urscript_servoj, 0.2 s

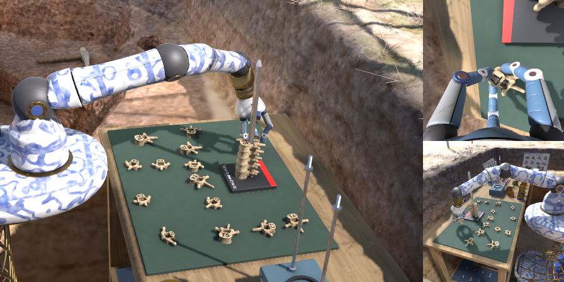R joints 0 74 48 56 -72 63 -97, 710 169 61, 29 -18 -94, -80 49 -34, 26, tips 0 -11 146, 22 12 146, -24 13 146. Torso joints 576. Base. Camera 47 -1475 1110, 25 82 -52, 96 -26 6
servoj([-0.0053, 1.3001, 0.8351, 0.9814, -1.2642, 1.1009, -1.6941])
rq_move(208)
set_thumb([0.000, -0.011, 0.146])
set_index([0.022, 0.012, 0.146])
set_middle([-0.024, 0.013, 0.146])
set_torso([0.576])
set_base([0.000, 0.000, 0.0000])

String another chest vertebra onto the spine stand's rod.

servoj([-0.0442, 1.2740, 0.8416, 1.0069, -1.2584, 1.1805, -1.4957])
rq_move(234)
set_thumb([0.000, -0.001, 0.141])
set_index([0.007, 0.004, 0.139])
set_middle([-0.009, 0.005, 0.140])
set_torso([0.573])
